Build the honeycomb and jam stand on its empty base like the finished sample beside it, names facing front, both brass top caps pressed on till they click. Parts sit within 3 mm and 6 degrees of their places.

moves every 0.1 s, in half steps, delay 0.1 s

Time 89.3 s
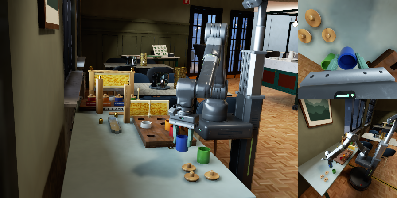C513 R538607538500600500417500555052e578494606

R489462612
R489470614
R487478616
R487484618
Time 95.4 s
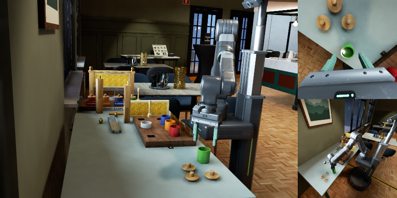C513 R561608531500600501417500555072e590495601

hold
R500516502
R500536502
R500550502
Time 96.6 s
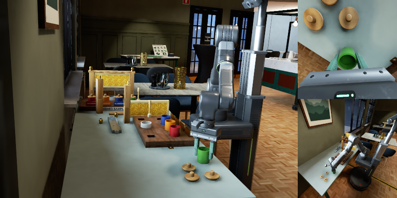C513 R561623531500600500417500555052e588502594

R500494502
R500474504500502500500
R498448510500504500500
R490426538500506500500
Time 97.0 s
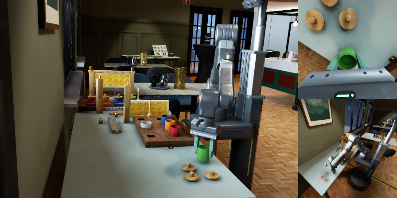C513 R561617532500600500418500557052e589499597

R481418569500512500500
R474428595500516500500
R469448609500516500500
R465466615500518500500
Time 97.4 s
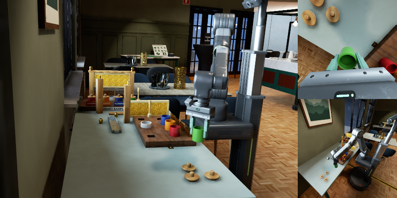C513 R555603551500600499424501565052e588485615

R465476619502522500500
R465484623502522500500
R465488623502522500500
R465490623500524500500
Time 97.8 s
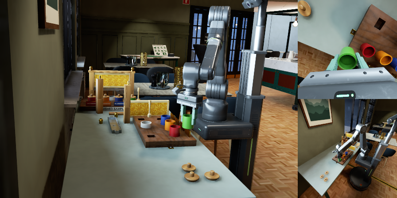C513 R547599577500600500436500577052e586477632

R465490623500524500500
R465490623502524502500
R465490623502524502500
R463490623502524500500
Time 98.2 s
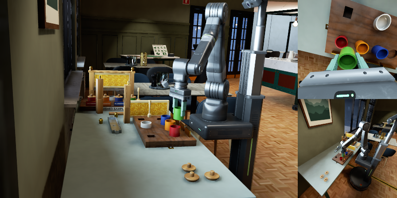C513 R539597604500600499451500587052e586472648

R463490623502524500500
R465496621502522500500
R465502621500522500500
R463510621500520502500
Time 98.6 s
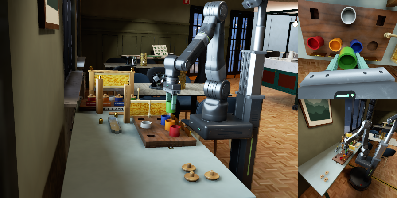C513 R530596630501600499467501595052e587470659

R463524617502518502500
R470548601502516500500
R475566579502512500500
R486564545502506500500
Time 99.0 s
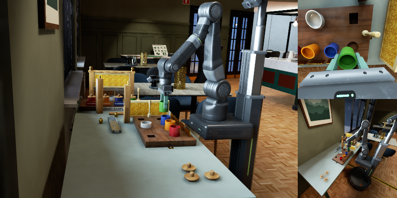C513 R524606652500600499479501598052e576472660

R495552516502504500500
R498528502
R500508500
hold
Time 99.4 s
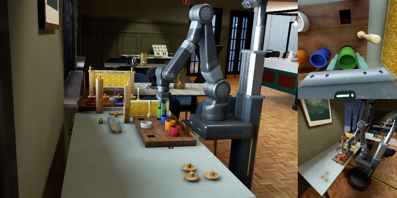C513 R523613654500600500481500598052e569474657

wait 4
R500500498
hold
hold
hold
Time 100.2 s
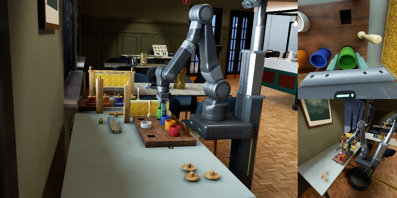C513 R523613654500600500481500598052e568474657

R502500502
R502504502
R502508500
R502510500
R500510500
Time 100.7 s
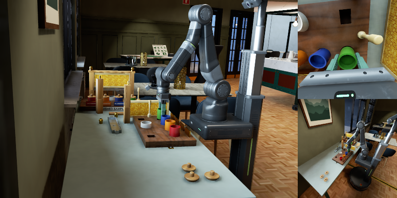C513 R523615654500600500481500598052e567475656

R500510500
R502510500
R502508502
R500508502
